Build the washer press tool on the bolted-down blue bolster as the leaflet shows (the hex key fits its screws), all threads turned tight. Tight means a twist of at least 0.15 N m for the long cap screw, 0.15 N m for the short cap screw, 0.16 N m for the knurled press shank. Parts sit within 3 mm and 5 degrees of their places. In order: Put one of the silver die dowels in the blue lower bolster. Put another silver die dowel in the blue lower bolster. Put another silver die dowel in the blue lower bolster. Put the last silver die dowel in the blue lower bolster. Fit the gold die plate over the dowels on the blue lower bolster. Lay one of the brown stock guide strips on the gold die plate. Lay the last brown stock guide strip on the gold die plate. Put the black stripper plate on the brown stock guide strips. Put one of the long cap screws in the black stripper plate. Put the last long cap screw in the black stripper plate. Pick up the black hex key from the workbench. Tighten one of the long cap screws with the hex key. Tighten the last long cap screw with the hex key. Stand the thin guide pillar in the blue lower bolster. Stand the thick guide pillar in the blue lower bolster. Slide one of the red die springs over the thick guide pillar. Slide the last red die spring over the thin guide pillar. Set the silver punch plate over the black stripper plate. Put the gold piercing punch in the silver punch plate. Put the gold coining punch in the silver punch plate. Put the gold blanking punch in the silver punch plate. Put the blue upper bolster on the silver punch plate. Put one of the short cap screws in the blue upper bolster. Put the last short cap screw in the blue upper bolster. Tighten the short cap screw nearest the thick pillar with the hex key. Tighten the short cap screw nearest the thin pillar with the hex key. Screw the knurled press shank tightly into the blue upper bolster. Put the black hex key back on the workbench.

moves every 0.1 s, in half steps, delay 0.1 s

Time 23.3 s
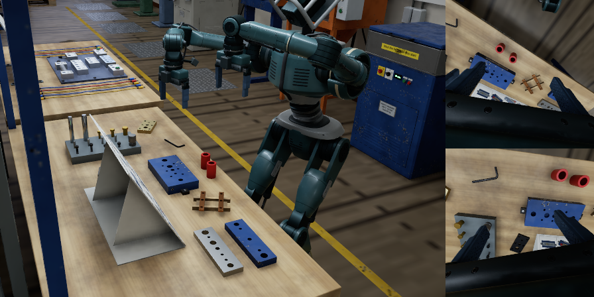C526 R463650642500600499572499431110e462604717 L513628620500600500572500431110e580585586

hold
B503501498
B510505493
B520511487
B530516480
B539521474
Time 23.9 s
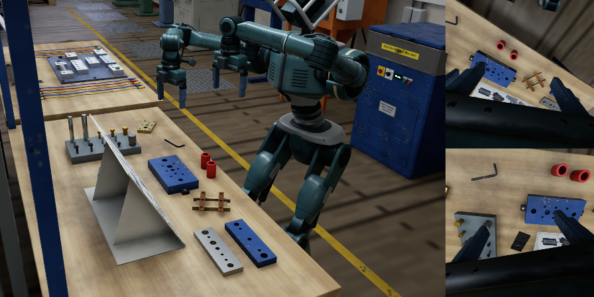C526 R459650638500600499570499428110e461604713 L509628615500600499570500428110e574585578

B546524469
B553527465
B558529462
B561531460
B561531459
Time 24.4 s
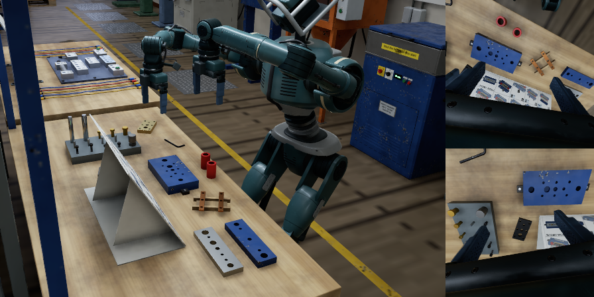C526 R443651625500600499560499420110e455604700 L489628596500600500560500420110e550585551

B560530459
B558529461
B553527465
B547524469
B539520473
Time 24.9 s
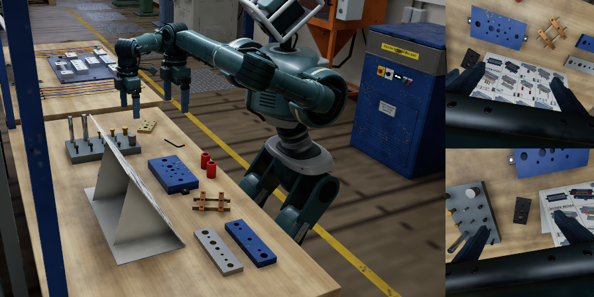C526 R425651615500600499549499413110e447604687 L467628579500600500549500413110e520585527

B530516479
B521511486
B511506493
hold
hold
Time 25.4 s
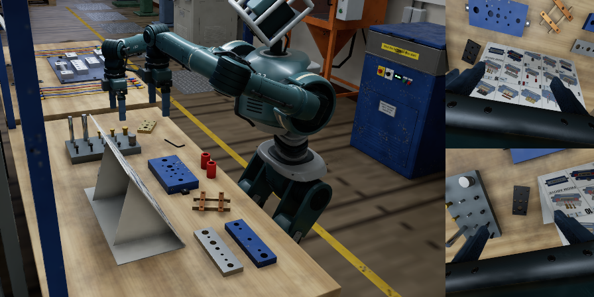C526 R418651612500600499544499410110e443604683 L458628574500600500544500410110e510585519

hold
hold
hold
hold
hold
B502502499
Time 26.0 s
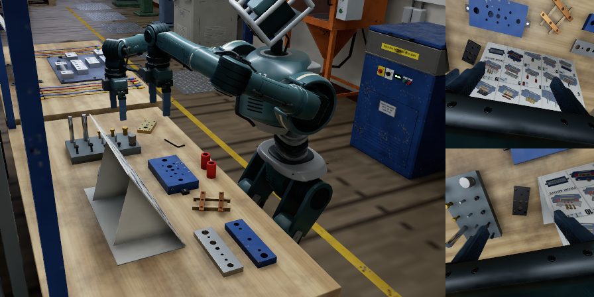C526 R419650612500600499545499410110e444604683 L459628574500600500544500410110e510585520

B506506498
B509509498
B508508498
hold
hold
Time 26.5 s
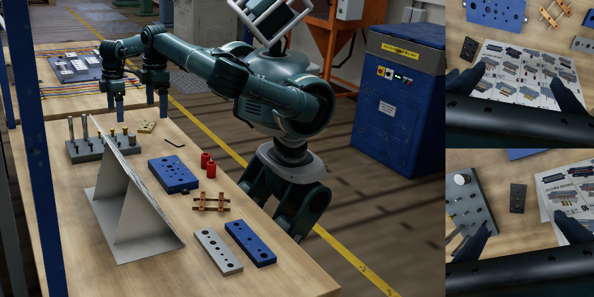C526 R417651608500600500544500410110e443604679 L457629570500600500544500410110e508585516

hold
hold
hold
hold
R500500502500504500460 L502500498
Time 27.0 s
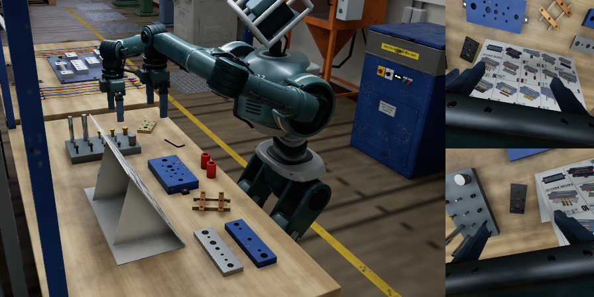C526 R417650609500600499544499410110e443604680 L457628571500600500544500410110e508585516

R491504505500522500460 L514504484
R482510512500546500460 L531508468500498500500
R475516517500570500460 L552514445500496500500
R471518520500586500460 L567518427500494500500
R469518522500592500460 L577520416500494500500
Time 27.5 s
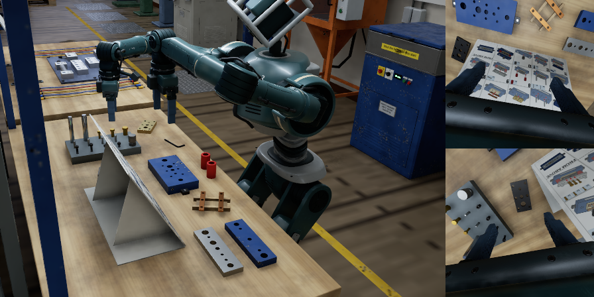C526 R413653612500600499498499400070e443605681 L467631560499600500546500411110e517587504

R467518521500594500460 L583522413500494498500e588518422
R466518523500592500465 L583522413500494498500e597520427
R466518523500592500500 L584522411500494498500e602528434
R466518523500594500500 L584522411500496498500e610534441
R467520521500594500500 L585522411500496498500e616538450
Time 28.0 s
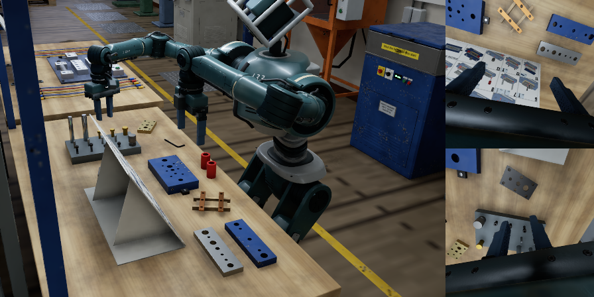C526 R404658618500600499424500435026e443607683 L488637537499600500551501414110e543594485

R468520524500594500500 L585522411498494498500e621538461
R469518522502592500500 L584522411498494498500
R467518521502592500500 L584522411500494500500
R467518521500594502500e500500500 L584522411500494500500
R466518523500594502500 L584524409498494498500
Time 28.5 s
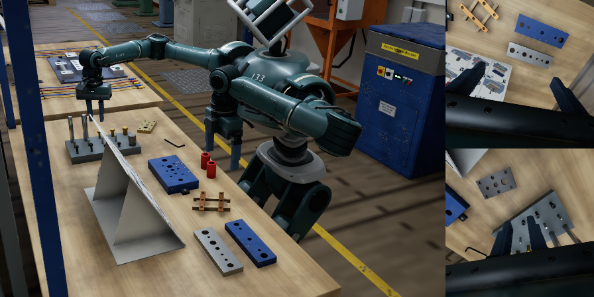C526 R395663624500600500401500514026e443608682 L510642514499600500555501417110e576606479

R466518523500594500500 L584522411498494498500
R469520522500592500500 L579520416
R468520524502594500500 L572520421500496498500
R466518523502594500500 L555514439500496498500
R465520521500594500500 L538510459
